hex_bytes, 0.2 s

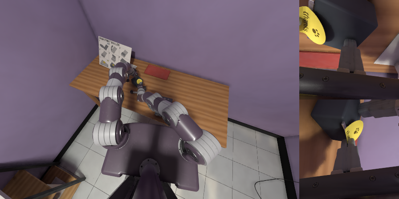R -84 803 617, -7 34 94, -21 -93 32, 0. L -140 794 696, 22 92 34, -84 0 54, 0. Base. Camera 1591, 0 88 48, 100 0 0

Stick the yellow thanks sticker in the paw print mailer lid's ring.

7FC81D7FF9667E8701FF7800800800800800800FFF800800800
